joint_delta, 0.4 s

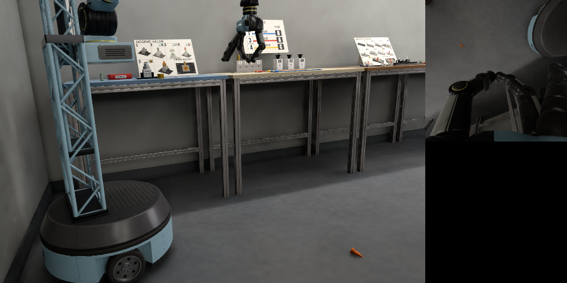R joints 79 56 66 102 -57 64 -126, 605 -383 950, 0 1 -100, -69 73 0, 0, tips 0 -13 175, 30 111 168, 0 7 178, -30 111 168. Torso joints 501. Base. Camera -243 -1506 922, 48 84 -24, 86 -50 -4

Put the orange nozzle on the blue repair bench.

R498500499500499500502501t500503500i500500500m500496498r500500500 B494500436
